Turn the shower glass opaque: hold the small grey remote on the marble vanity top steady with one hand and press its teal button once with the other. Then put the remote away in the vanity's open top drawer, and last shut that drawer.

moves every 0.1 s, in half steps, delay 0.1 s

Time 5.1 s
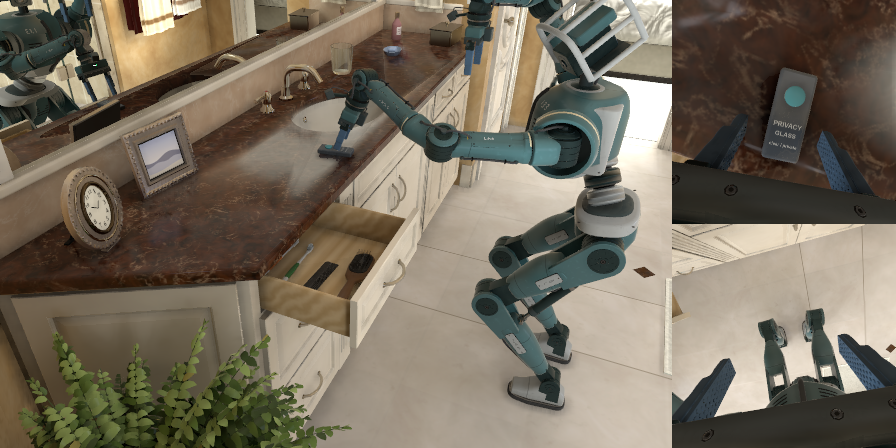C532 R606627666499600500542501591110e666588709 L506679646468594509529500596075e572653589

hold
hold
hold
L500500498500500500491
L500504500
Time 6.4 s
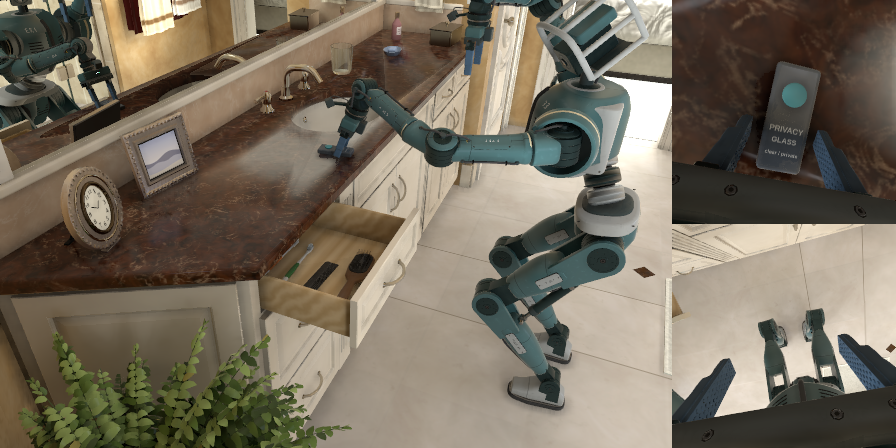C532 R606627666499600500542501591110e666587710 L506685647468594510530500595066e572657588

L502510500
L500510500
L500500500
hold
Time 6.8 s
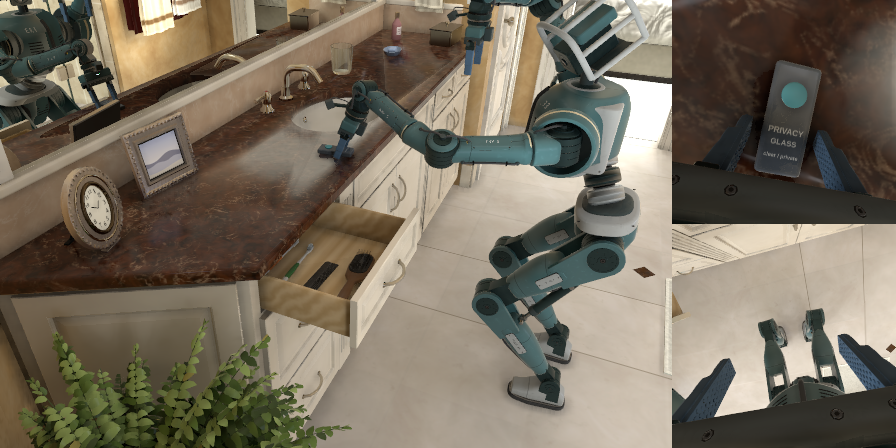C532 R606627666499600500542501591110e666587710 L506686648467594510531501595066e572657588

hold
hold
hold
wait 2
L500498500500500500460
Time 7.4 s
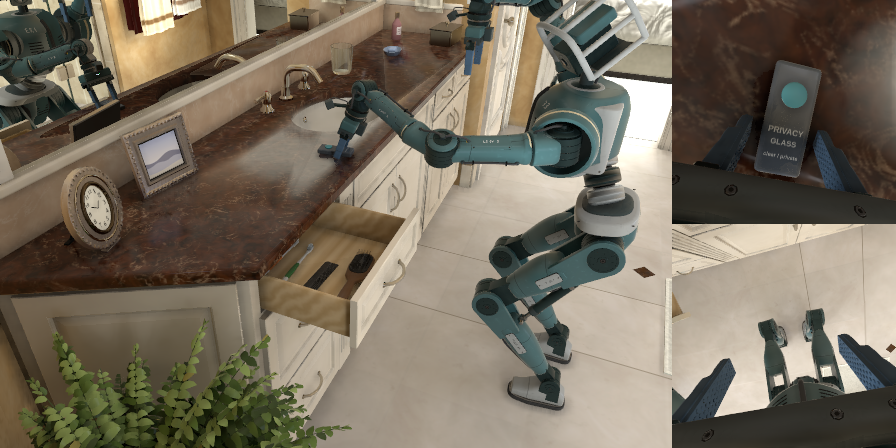C532 R606627666499600500542501591110e666587710 L506686648468594510530500595066e572657588

L500498500500500500460
L500500500500500500460
L500500500500500500460
L500500500500500500490
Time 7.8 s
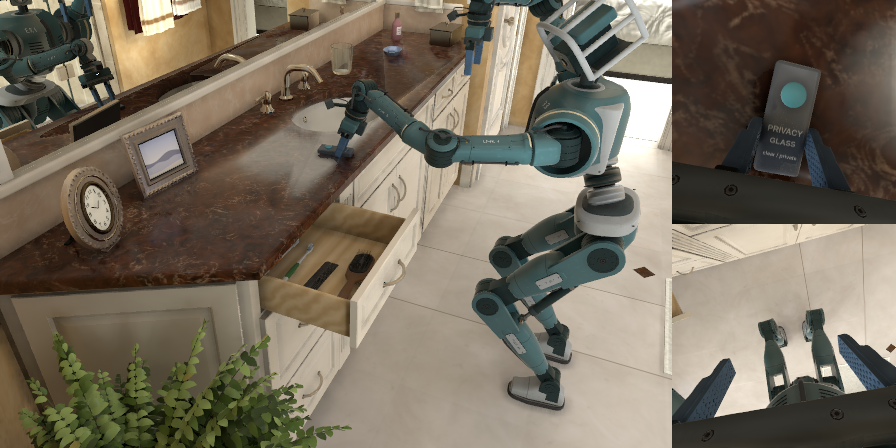C532 R606627666499600500542501591110e666587710 L506686648468594510530500595045e572657588

L500500500500500500490
L500500500500500500490
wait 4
R490506490495500503460 L502488498
R478516478489502506460 L505472495500502500500
R464526461480504511460 L515460482502506500500
R454532451473504513460 L530460469500512500500
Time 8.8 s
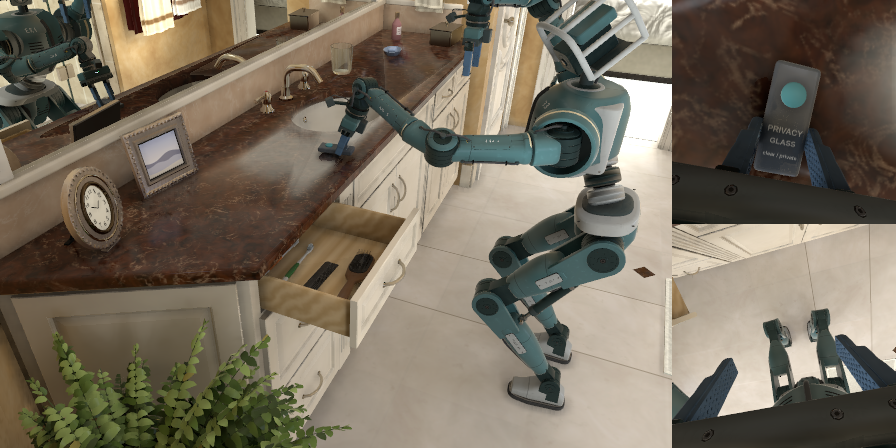C532 R603629663496600494543507590096e663588710 L507682647468594511532500595045e572656586

R447534444470504517460e478516508 L545472455500518500500
R444536441470504517460e477516506 L554484447500520500500
R444536441470504519460e472520507 L560492440500522500500
R444536441468504519460e470524511 L560496440500524498500
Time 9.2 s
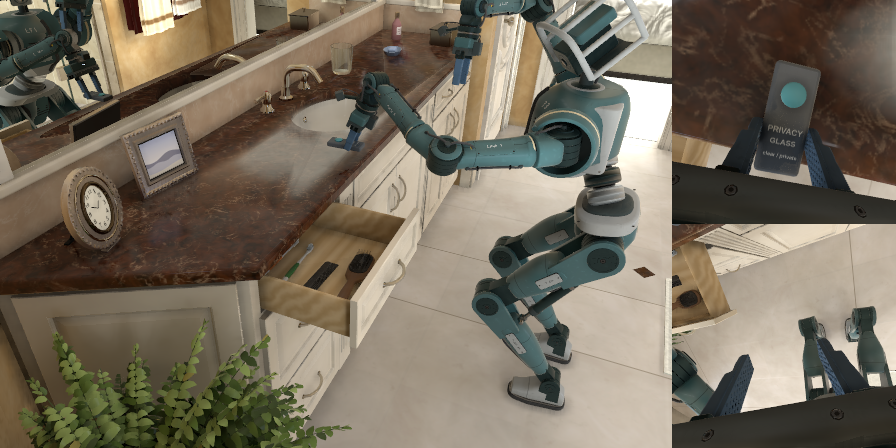C532 R591637651484595473543531585060e658592712 L517677636468594515543500590045e573658569

R443534443468504519460e468526508 L559498442500522498500
R444534441468504517460e466528506 L559498442500522498500
R446536441470504517463 L560498440498524498500
R443534443470504519500 L560498440498524498500
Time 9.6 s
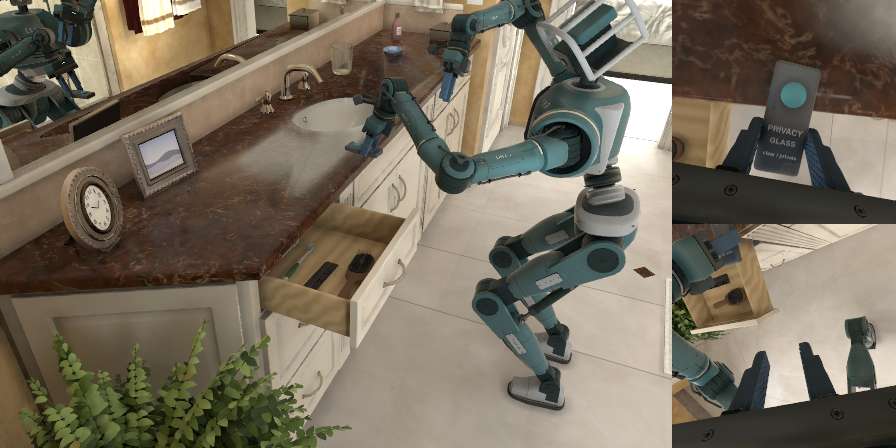C532 R579644638472584453540555573024e650599713 L529676624472594520558500581045e579661552

R443532443468504519500 L560498440500522500500
R445534443468504519500 L559498442500522500500
R443534443470504519500 L559498442500522498500
R444534441470504517500 L558496441500522498500
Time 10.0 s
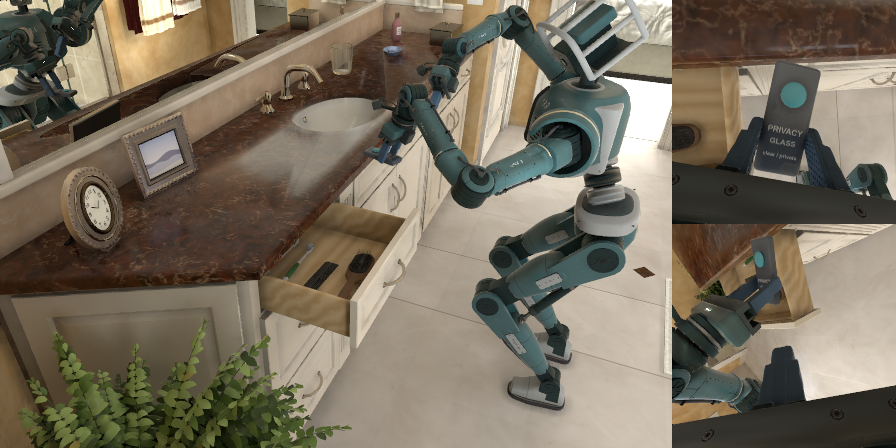C532 R568650627462569438535573559000e643605713 L540676612474594524569501572045e585661540

R444536437473504515500 L553496445500522500500
R446538437479504512500 L547498452500520500500
R452536440486502510500 L535498464500514498500
R459534446491502506500 L525498476500508498500
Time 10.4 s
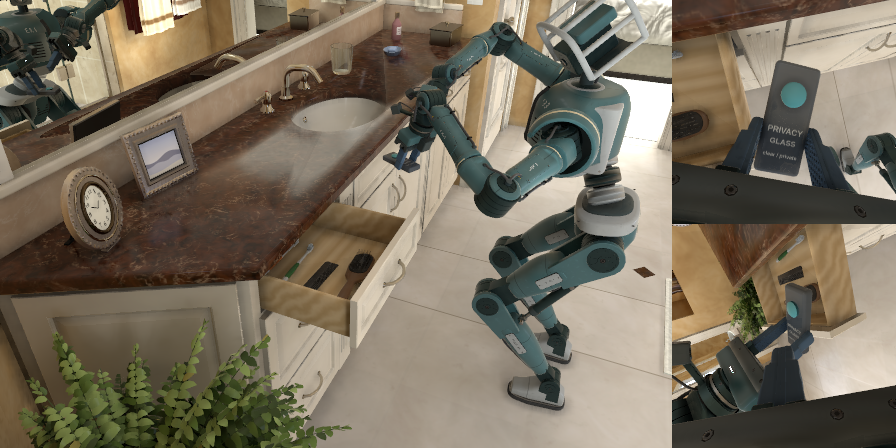C532 R555659613453550427527586542000e631621705 L553675599479594528580500559045e598658525

R467528457e476532455 L512500488
R478522467e484520463 L505500497500502500500
R489512482e492510478 L500500500
R497504495e499502494
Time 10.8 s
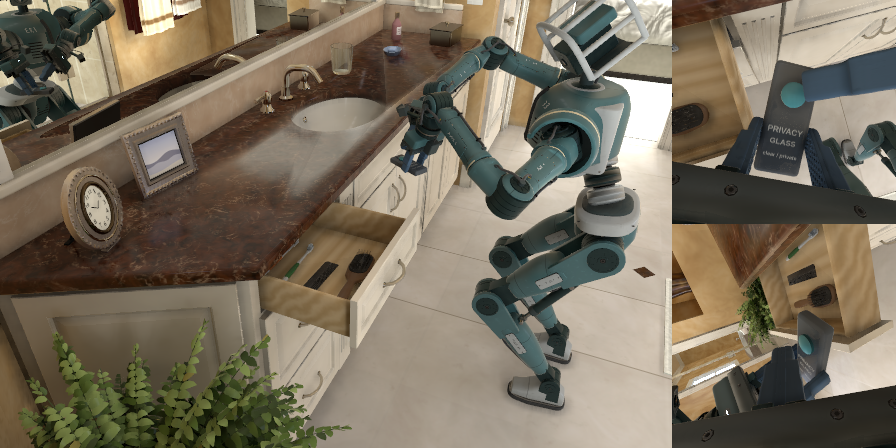C532 R549664605452547426526588539000e627625699 L555675597480594528582500557045e600657523

hold
hold
hold
R500504500
R498508498
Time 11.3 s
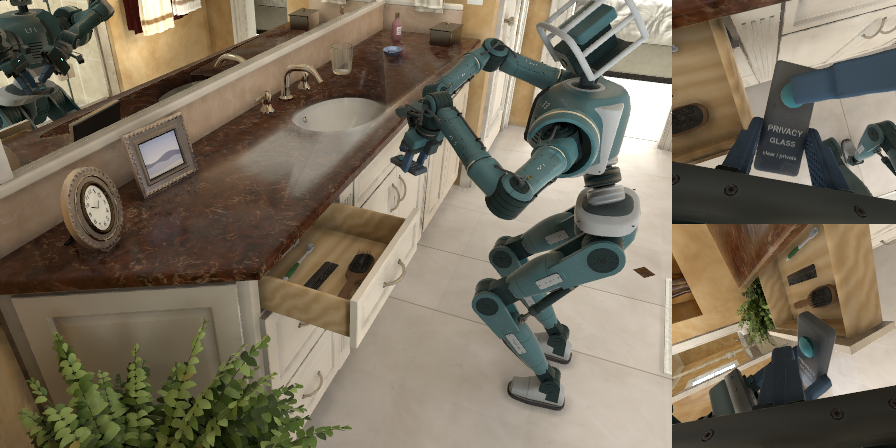C532 R549664604451547426526588539000e627626698 L555675597480594528582500557045e600657523

R499510496
R499510496
R499510496
R499510496
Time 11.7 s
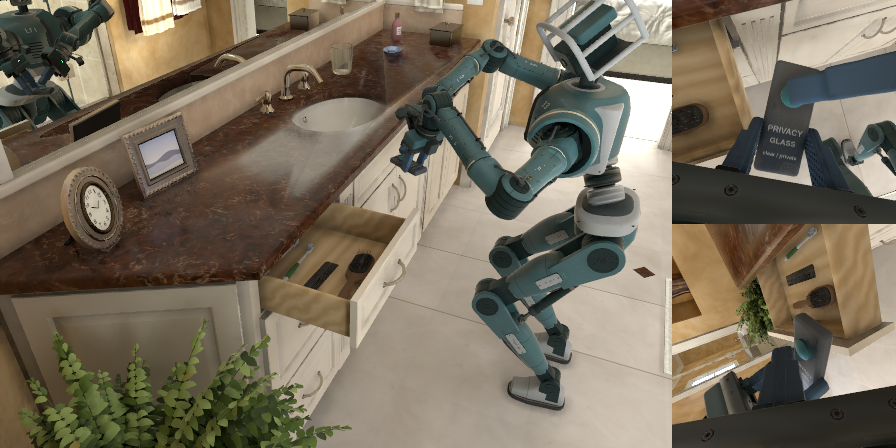C532 R549666603451547426526588539000e626627697 L555675597480594528582500557045e600657523

R499510496
R499510496
R498510498
R500512500
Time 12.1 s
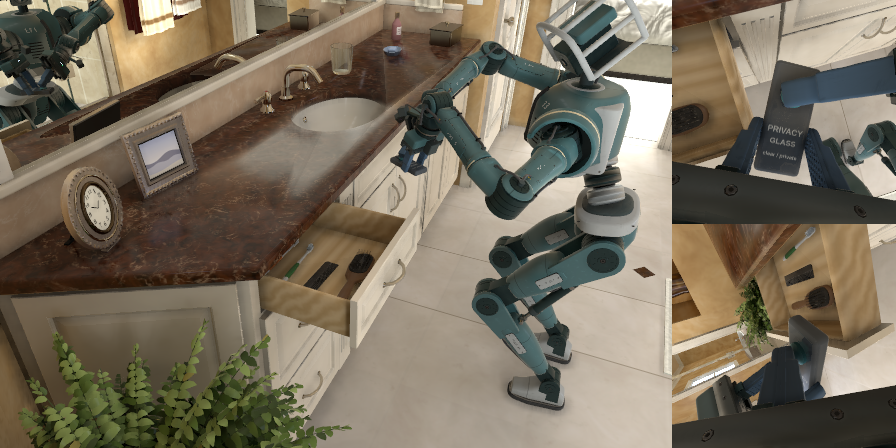C532 R548668602451547426526588539000e626628696 L555675597480594528582500557045e600657523

R500514500
R500500500 L500500500500500500500
hold
hold
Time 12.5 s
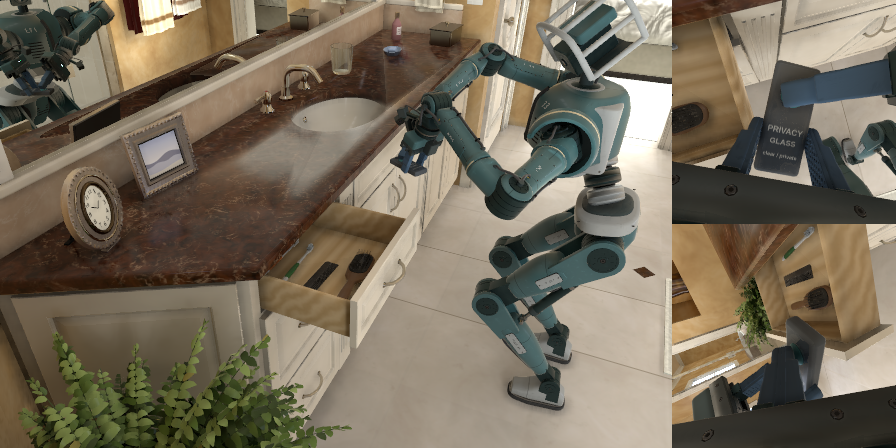C532 R548669602451547426526588539000e626629696 L555676597481594528582500557045e600657523

hold
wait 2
R500498500
R500488500
R503472505
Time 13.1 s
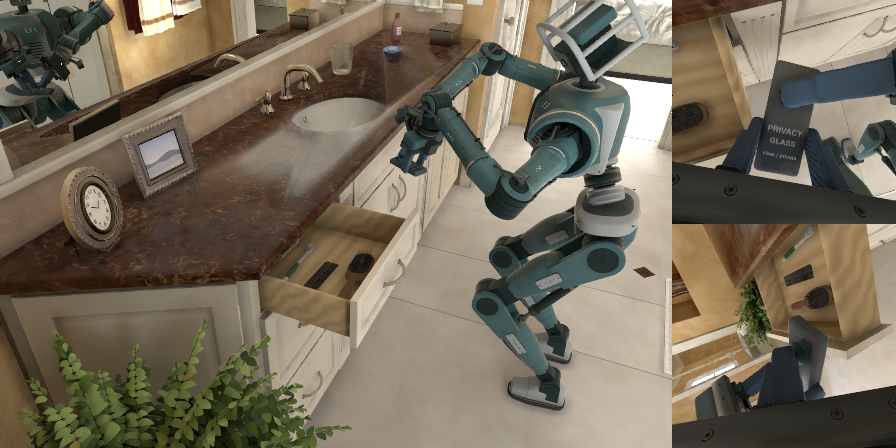C532 R548668602452547426526588539000e626628696 L555676597481594528582500557045e600657523

R516454525
R529448544
R522464535
R508488512
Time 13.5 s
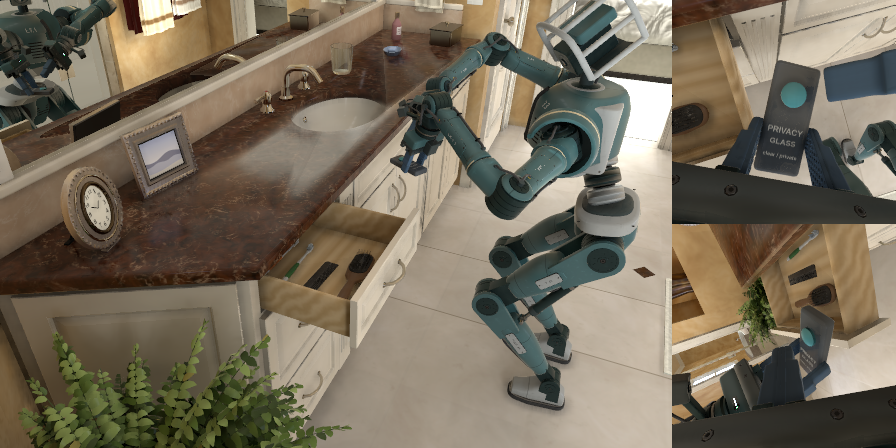C532 R552659609451547426526588539000e629622702 L555676597481594528582500557045e600657523

hold
hold
R508498512500500500540 L485506491500494500500
R516498525500500500540 L466514477500486500500
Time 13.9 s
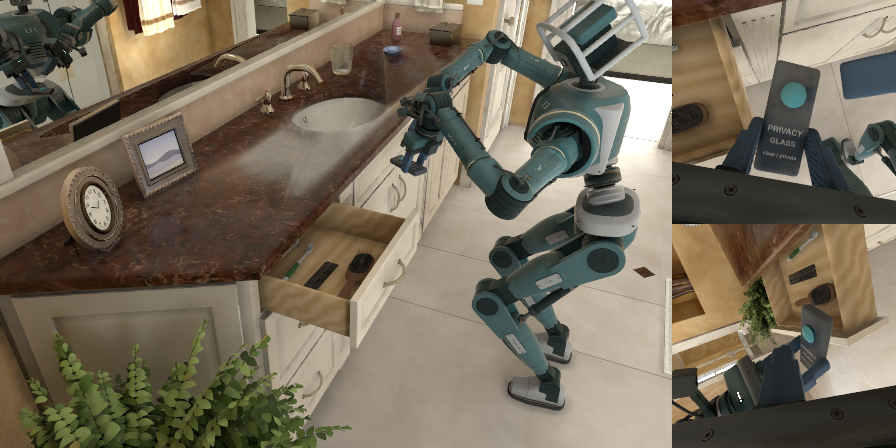C532 R553659609451547426526588539000e630621703 L555676597481594528582500557045e600657523

R525496543500500500540 L446522464500476500500
R533496553500500500540 L431528453500470500500
R534496557500500500540 L422532447500466500500
R535498555500498500540 L417534444498464500500
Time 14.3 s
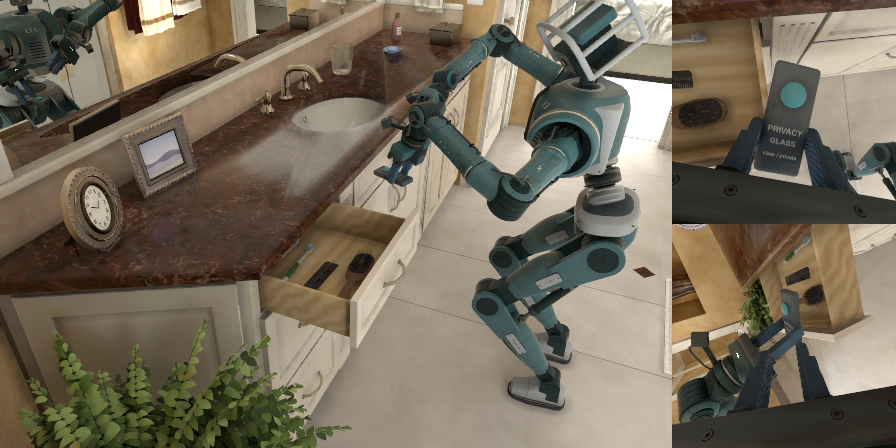C532 R559658620451547427526588539035e636617715 L540682587476594524567499574045e601658523

R527498544500498500540 L417538444498464500500
R517498528500500500540 L422544447500466500500
R510498512500500500540 L435556457500472500500
R503500505500500500540 L449566470500478500500
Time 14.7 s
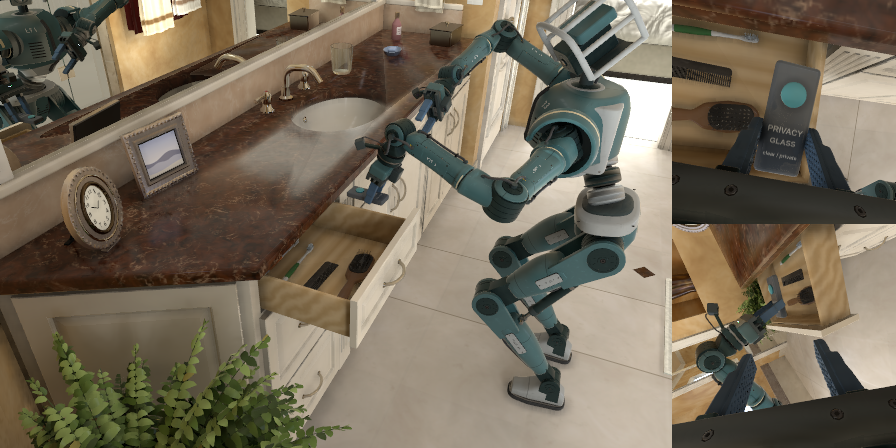C532 R564658627451547426525588539071e640617722 L524692576472595517547498588045e598661525

R500502500500500498539 L461572489
L471574503
L469568515
L462560519
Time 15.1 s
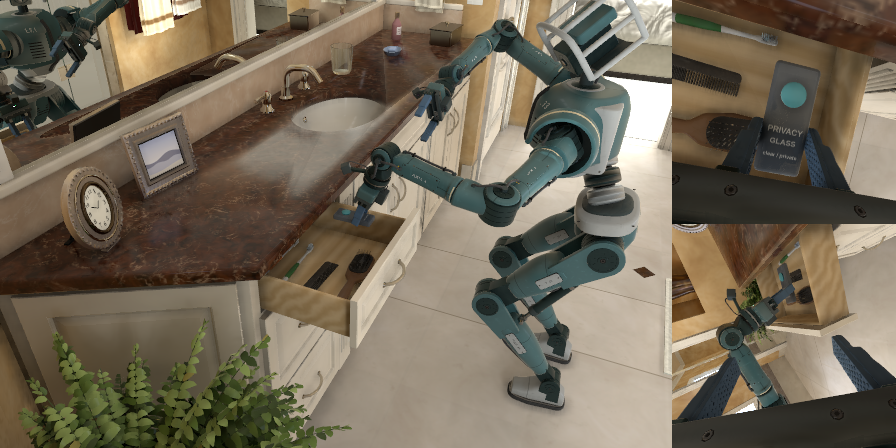C532 R564658627452547426526588539107e640617722 L516707576471595516543498590045e596666529

L458554521
L460552519
L469546515498498502500e480514529
L480542509
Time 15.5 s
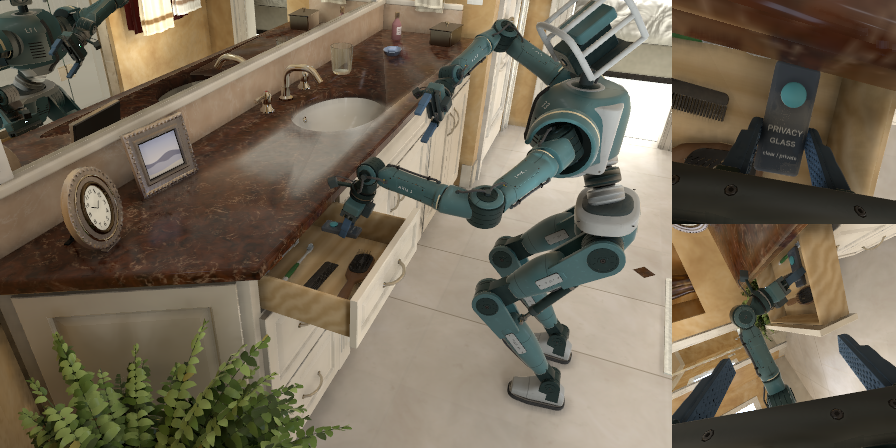C532 R564658627452547426526588539110e640617722 L508718580472595516543498590045e591671535

L489536504
R500500500 L495534503
L498520500
hold
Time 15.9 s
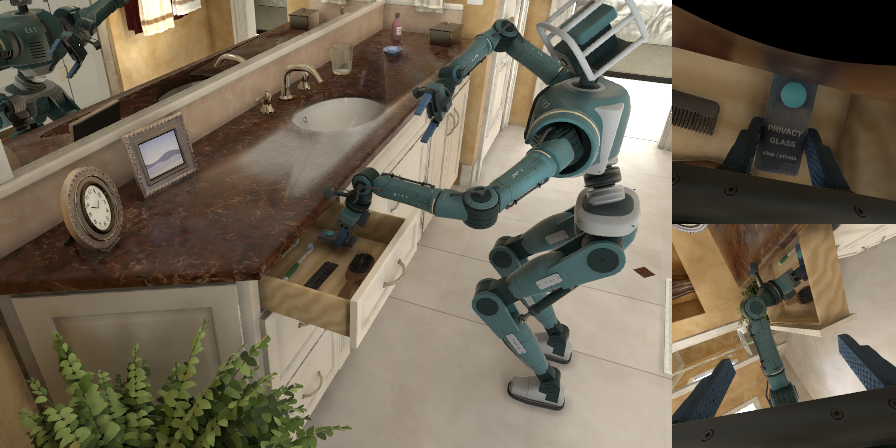C532 R564658627452547426526588539110e640617722 L506725581471595515542499591045e589673538

hold
hold
L500502502
L500504502
L502508502502502502500
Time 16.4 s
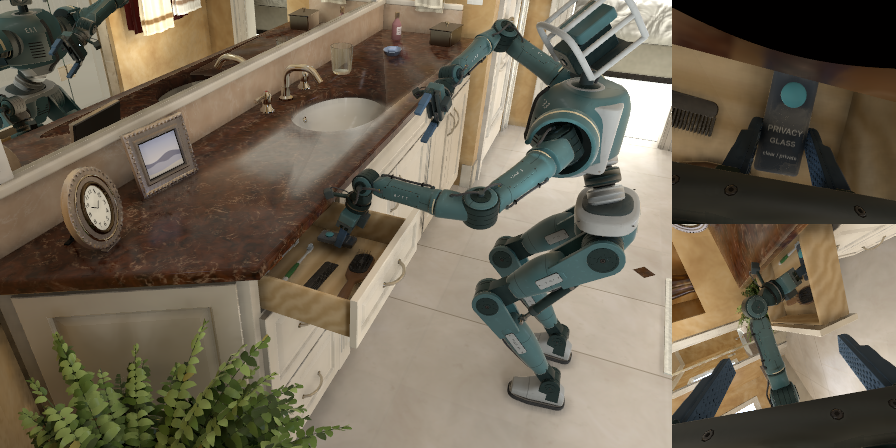C532 R564658627452547426526588539110e640617722 L506726581471595515542499591045e589673538

L502510502
L500510502
L499508504
L499508504500500502500
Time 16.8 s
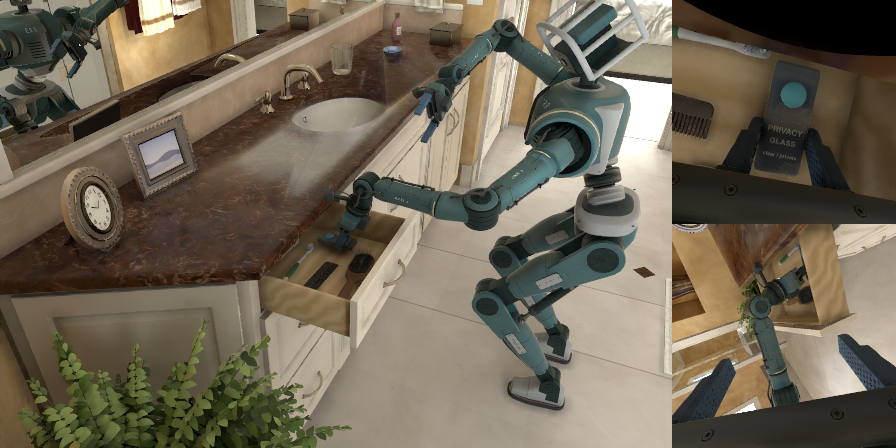C532 R564658627452547426526588539110e640617722 L506728582470594516543499590045e590674538

L500508502
L500510502
L500510502
L500510500
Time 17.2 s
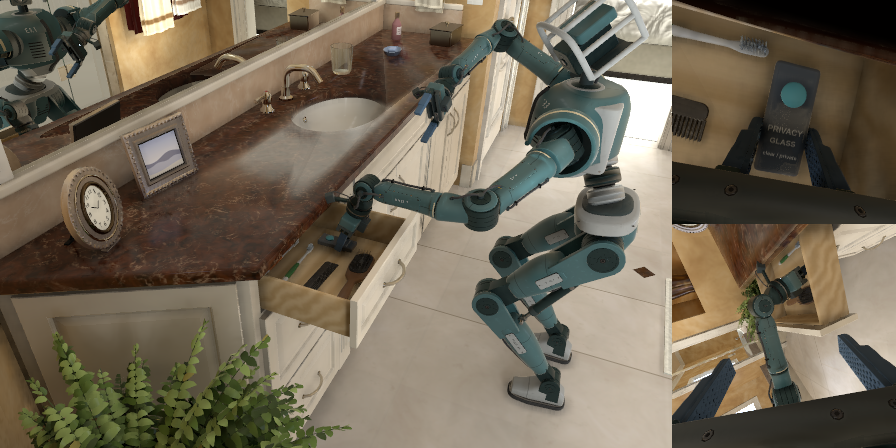C532 R564658627452547426526588539110e640617722 L506730582469594515543499590045e590675538

L500510498
L500510500
L500500500
hold
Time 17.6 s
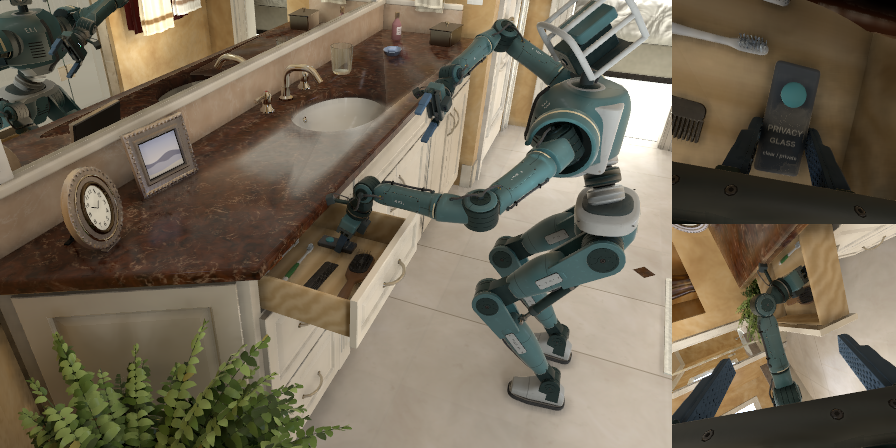C532 R564658627452547426526588539110e640617722 L506731582469594515543499590045e590676539

hold
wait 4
L500498500500500500517
hold
hold
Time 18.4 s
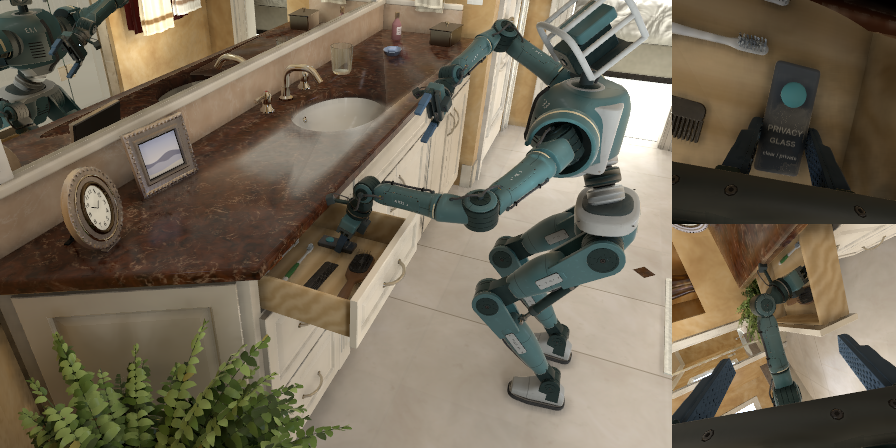C532 R564658627452547426526588539110e640617722 L506731582469594515543499590046e590675538

hold
hold
hold
L504480499
L507458497
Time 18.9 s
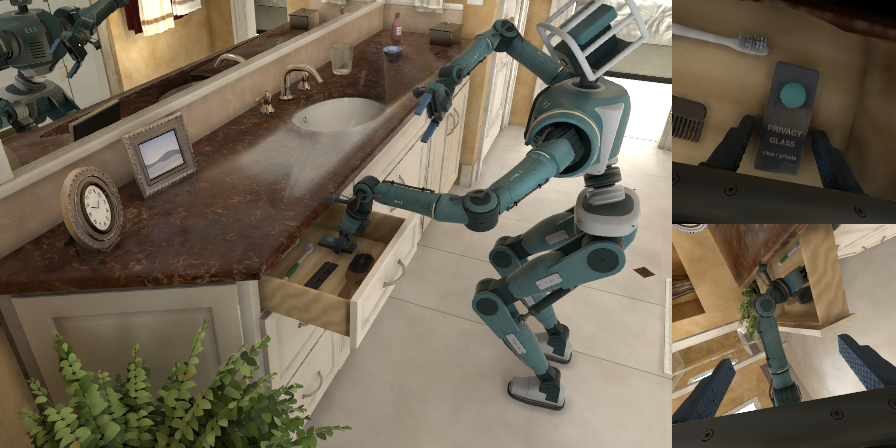C532 R564658627452547426526588539110e640617722 L506731582469594515543499590062e590675538

L515438495
L524430490500500500460
L540422483502500502460
L555416476501498504460
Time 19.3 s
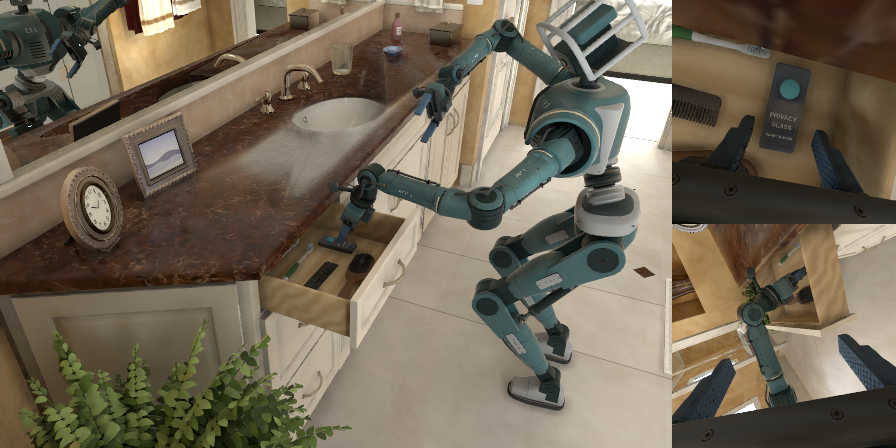C532 R564658627452547426526588539110e640617722 L509719581469594515543500590058e592671534

L567416470503496507460
L571422468504494509460
L578434465504492511500
L586446463504492511500
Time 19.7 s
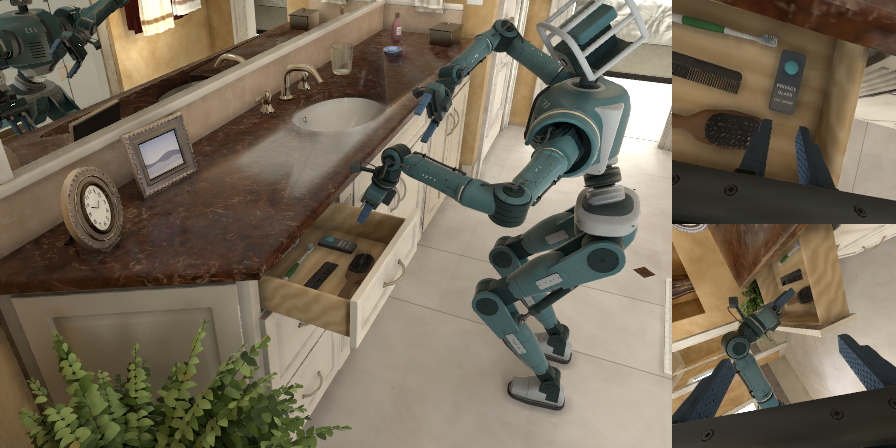C532 R564658627452547426526588539110e640617722 L525700573462591516540501592017e608657518

L594464462506492511500
L598478463506492513500e623406460
L600494463506490513500e629416475
L596512463506490513500e626428489
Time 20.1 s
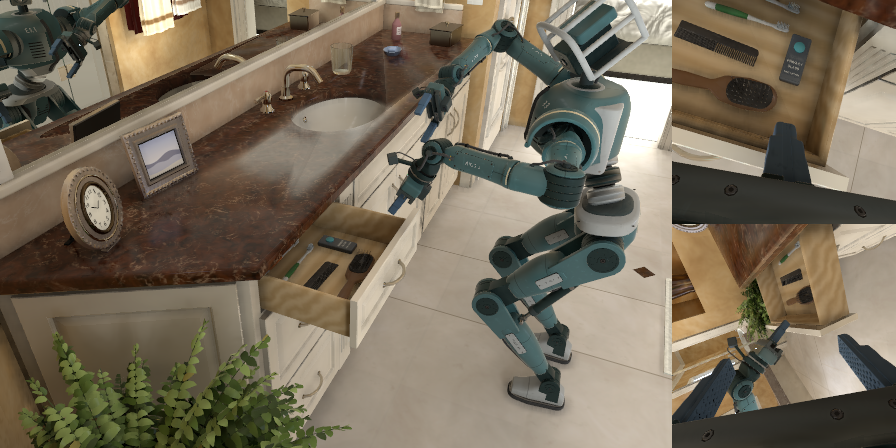C532 R564658627452547426526588539110e640617722 L542693566453587516534502594000e626641510

L581544468505490515500e600450500
L557572480505490515500e561478499
L526592493506492511500e507518495
L500598502504494509500
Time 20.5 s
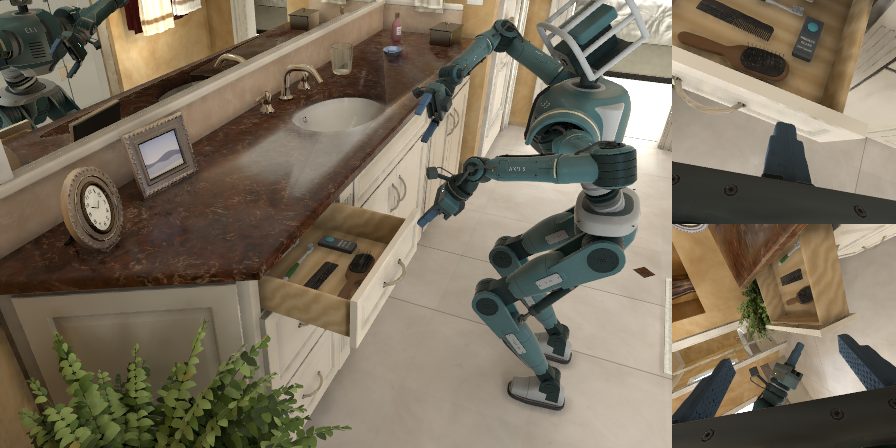C532 R564658627452547426526588539110e640617722 L559701560442580515527501596000e647631509

L479578512503496507500
L468550517501498504500
L462524517499498504500
L456508518501500504500
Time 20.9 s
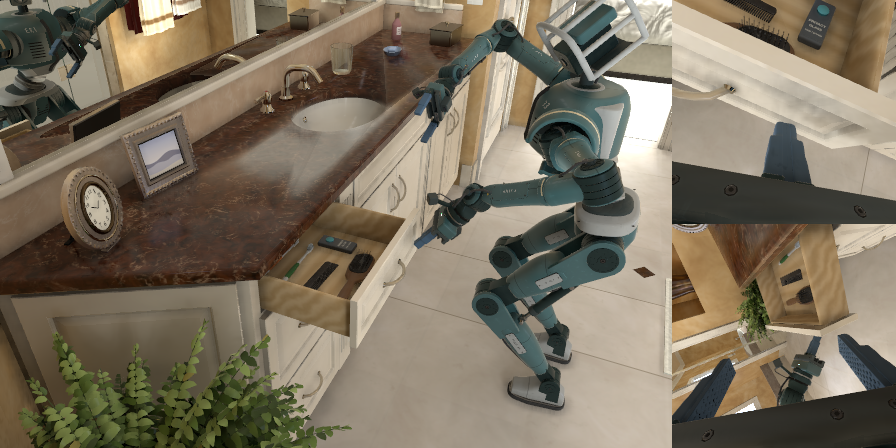C532 R564658627452547426526588539110e640617722 L556717562437576515523500597000e639640507

L442500526503500507500
L422500535502500513500
L414500539503500515500
L412500539503500515500
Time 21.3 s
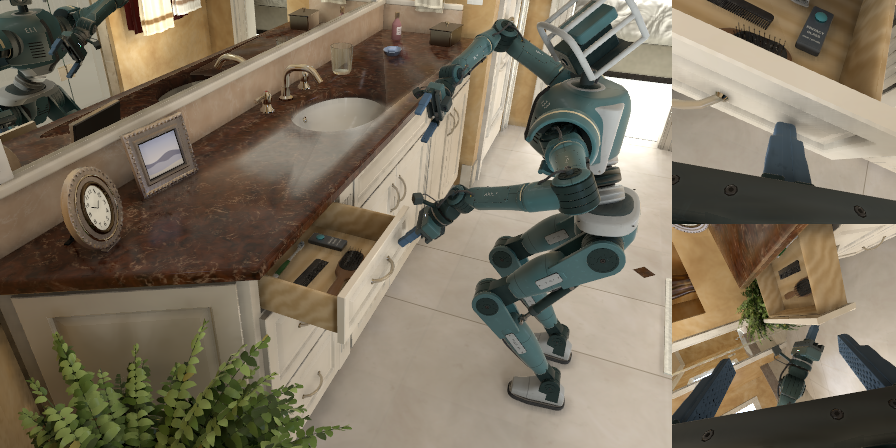C532 R564658627452547426526588539110e640617722 L544718567433573516523500597000e628647509

L412500539503500515500
L412500539503500515500
L412500539503500515500
L414500537503500515500
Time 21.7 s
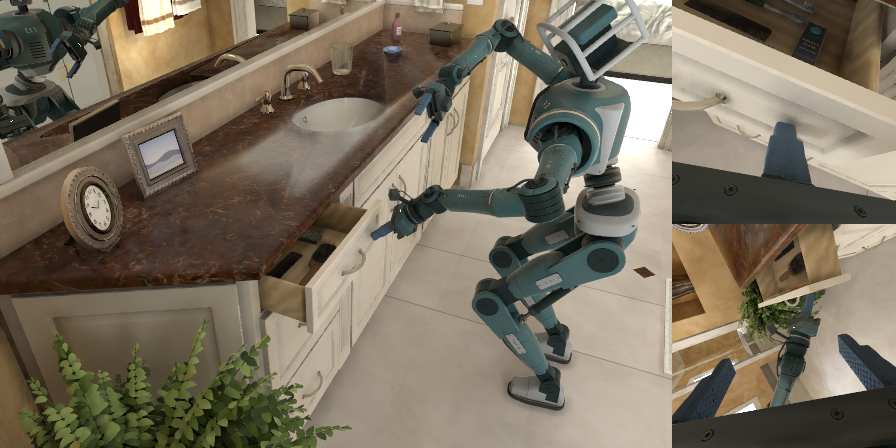C532 R564658627452547426526588539110e640617722 L525718576426564518523500597000e613655514

L422500535503500515500
L431500530504500513500
L443500524502500511500
L454500520501500506500e471510525
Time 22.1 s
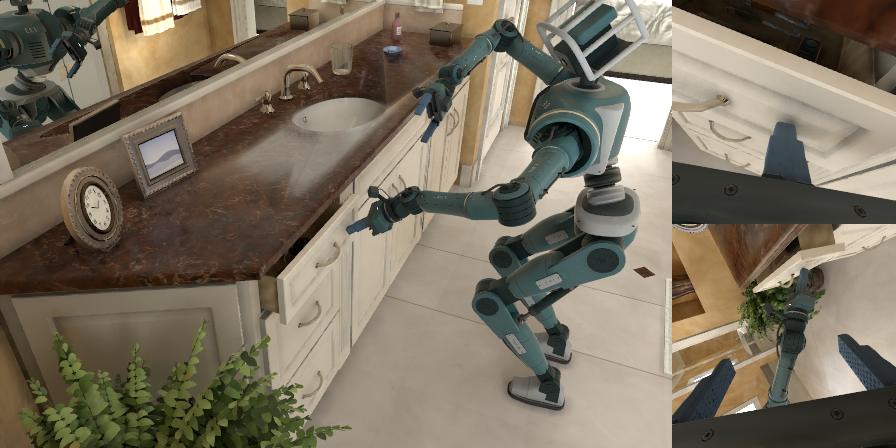C532 R564658627452547426526588539110e640617722 L507718585419555519523500597000e600663524

L462500517501500504500
L469500515
L476500510
L482500507
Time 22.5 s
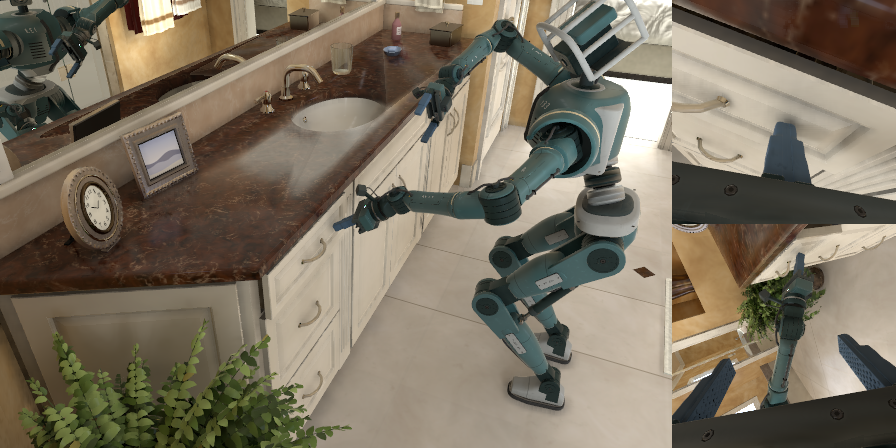C532 R564658627452547426526588539110e640617722 L500718588417553520523500597000e597664527

L485500505
L488500508
L493500507
hold
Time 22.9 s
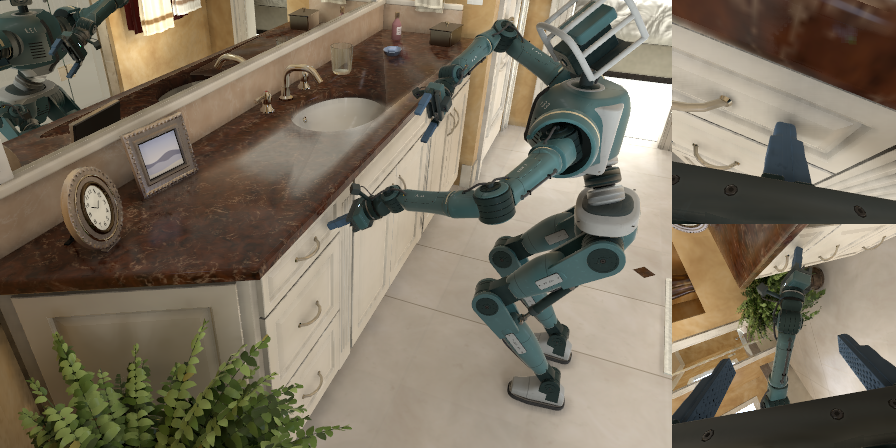C532 R564658627452547426526588539110e640617722 L496718589417553520523500597000e594665530

hold
L518498493
L537494484500500500540
L562488475500500500540
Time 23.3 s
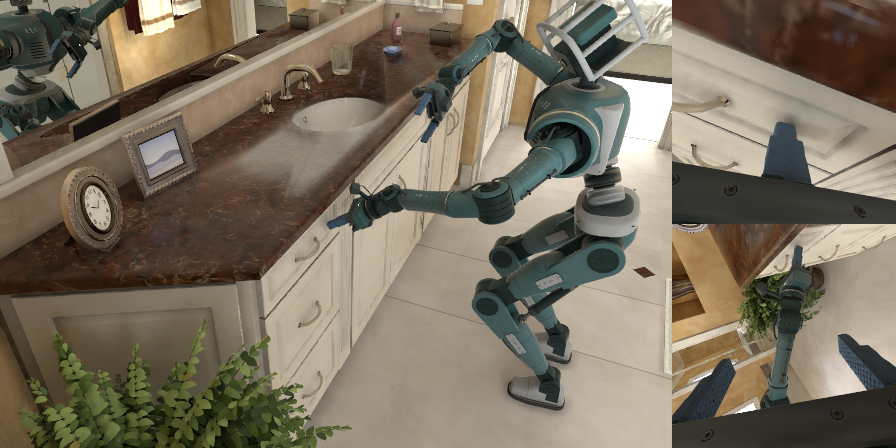C532 R564658627452547426526588539110e640617722 L499718589417553520523500597000e597664527

L577484469500500500540
L585484467500500500540
L581484468500500500540
L566488475500500500540
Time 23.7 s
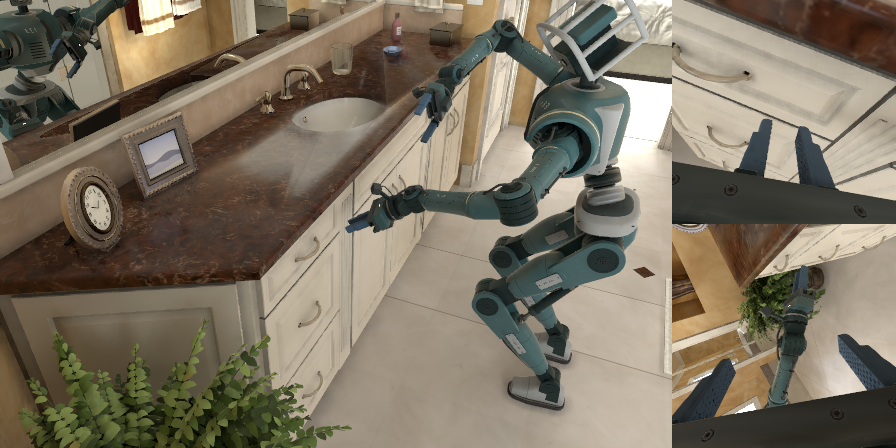C532 R564658627452547426526588539110e640617722 L513715583417552520523500597031e606660519

L548492482500500498540
L526496491500500498540
L509498496500500500540
L500500500500500500540
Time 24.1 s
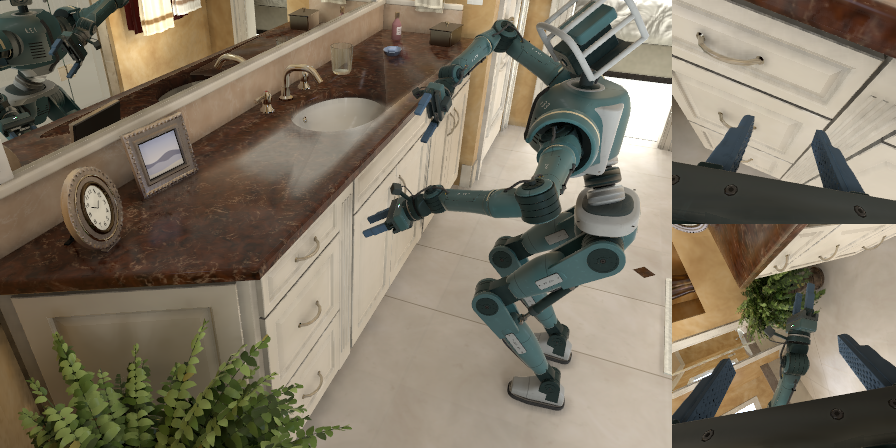C532 R564658627452547426526588539110e640617722 L524713579417553520523500597067e614655514

L500502500500500500534
hold
hold
hold
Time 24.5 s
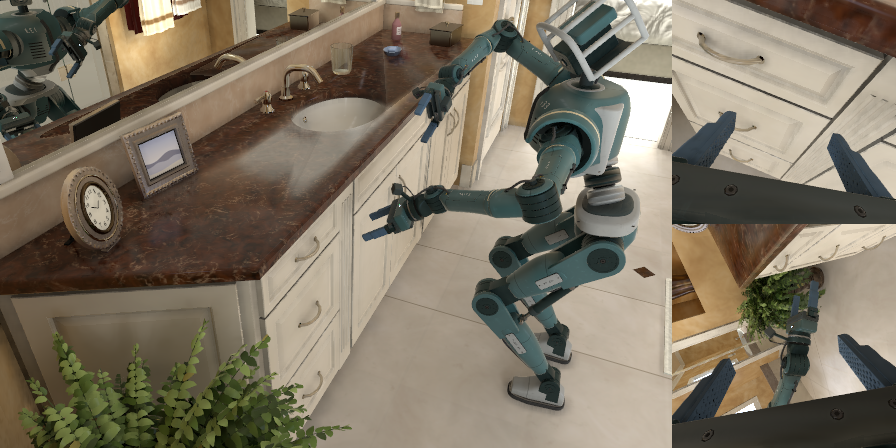C532 R564658627452547426526588539110e640617722 L524713579417552520523500597103e614655514

hold
hold
hold
hold
